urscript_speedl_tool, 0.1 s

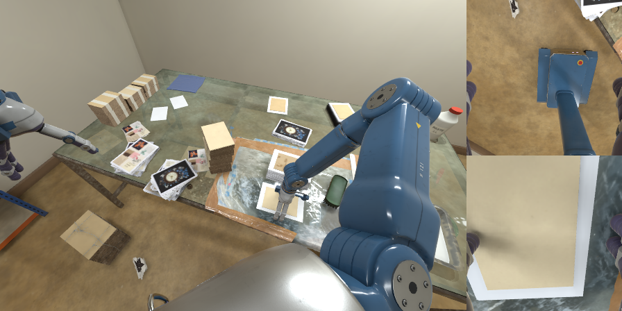R 219 750 330, 0 100 0, -31 0 -95, 122, tips 0 -71 145, 12 68 147, -12 68 147. L -406 321 247, 0 100 0, 90 0 43, 126, tips 0 75 145, 12 -74 147, -12 -74 147. Camera 768, 1 78 63, 100 -1 0

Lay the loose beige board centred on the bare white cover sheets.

speedl(in_tool([0.006, -0.004, -0.006, 0.00, 0.00, 0.00]), a=5) # right
rq_move(11) # right
set_thumb([0.000, 0.000, 0.000]) # right
set_index([0.000, 0.000, 0.000]) # right
set_middle([0.000, 0.000, 0.000]) # right
speedl(in_tool([0.000, 0.000, 0.000, 0.00, 0.00, 0.00]), a=5) # left
rq_move(0) # left
set_thumb([0.000, 0.000, 0.000]) # left
set_index([0.000, 0.000, 0.000]) # left
set_middle([0.000, 0.000, 0.000]) # left
